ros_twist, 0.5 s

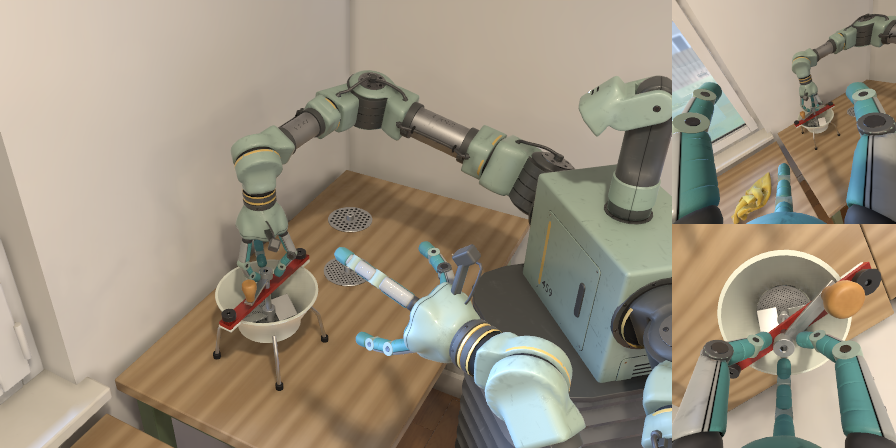R 542 -312 208, 0 0 -100, 93 -38 0, 33, tips 0 -24 147, 21 12 147, -21 12 147. L 430 101 477, 43 -90 -7, -88 -44 17, 142, tips 0 82 147, 71 -41 147, -71 -41 147. Base. Camera 627 788 1050, -16 -81 -56, -98 21 -1

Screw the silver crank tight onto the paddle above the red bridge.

right_twist: {linear: {x: -0.002, y: 0.000, z: -0.008}, angular: {x: 0.00, y: 0.00, z: -0.02}}
right_gripper: {position: 0.008}
right_thumb: {thumb_x: 0.000, thumb_y: 0.013, thumb_z: -0.005}
right_index: {index_x: -0.015, index_y: -0.010, index_z: -0.006}
right_middle: {middle_x: 0.016, middle_y: -0.008, middle_z: -0.007}
left_twist: {linear: {x: 0.000, y: 0.001, z: 0.000}, angular: {x: 0.00, y: 0.00, z: 0.00}}
left_gripper: {position: 0.142}
left_thumb: {thumb_x: 0.000, thumb_y: 0.000, thumb_z: 0.000}
left_index: {index_x: 0.000, index_y: 0.000, index_z: 0.000}
left_middle: {middle_x: 0.000, middle_y: 0.000, middle_z: 0.000}
cmd_vel: {linear: {x: 0.000, y: 0.000}, angular: {z: 0.000}}
